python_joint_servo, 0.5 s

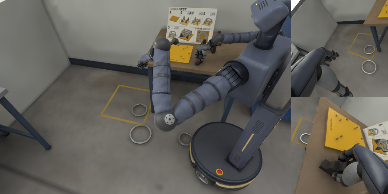R joints 48 56 -61 121 38 -71 52, 507 -205 766, 0 0 -100, 99 16 0, 21, tips 16 28 124, 21 65 125, 4 64 125, -13 63 122, -28 63 109. L joints 30 83 8 127 84 -95 36, 407 373 1023, 0 0 -100, -100 0 0, 96, tips 15 12 123, 21 -106 124, 4 -106 125, -13 -107 122, -28 -104 102. Torso joints 566. Base. Camera -203 849 1624, 57 -39 -72, -63 -77 -8
right.servo_j([0.841, 0.973, -1.060, 2.107, 0.672, -1.245, 0.915])
right.gripper.move(0.021)
right.move_thumb(0.016, 0.028, 0.124)
right.move_index(0.021, 0.065, 0.125)
right.move_middle(0.004, 0.064, 0.125)
right.move_ring(-0.013, 0.063, 0.122)
right.move_little(-0.028, 0.063, 0.109)
left.servo_j([0.518, 1.443, 0.135, 2.214, 1.474, -1.651, 0.623])
left.gripper.move(0.096)
left.move_thumb(0.015, 0.012, 0.123)
left.move_index(0.021, -0.106, 0.124)
left.move_middle(0.004, -0.106, 0.125)
left.move_ring(-0.013, -0.107, 0.122)
left.move_little(-0.028, -0.104, 0.102)
torso.move(0.566)
base.move(0.000, 0.000, 0.000)

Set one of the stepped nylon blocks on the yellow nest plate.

right.servo_j([0.950, 0.934, -1.022, 2.026, 0.767, -1.324, 0.884])
right.gripper.move(0.005)
right.move_thumb(0.018, 0.059, 0.111)
right.move_index(0.020, 0.047, 0.118)
right.move_middle(0.004, 0.057, 0.122)
right.move_ring(-0.013, 0.059, 0.120)
right.move_little(-0.028, 0.062, 0.109)
left.servo_j([0.523, 1.447, 0.129, 2.213, 1.476, -1.648, 0.623])
